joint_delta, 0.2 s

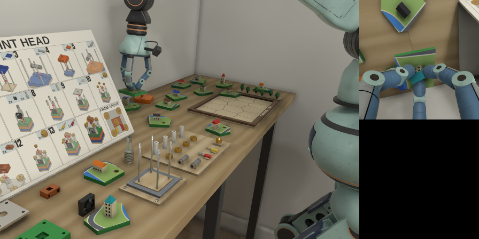R joints -20 44 68 2 58 -30, 573 236 103, 0 9 -100, 66 75 7, 14, tips 0 -16 147, 13 7 146, -12 8 147. Torso joints 269. Base. Camera -28 1026 380, 45 -82 -36, -86 -50 7

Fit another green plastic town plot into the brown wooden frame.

R523444607494459620486t500508496i494496497m509492494 B500500500
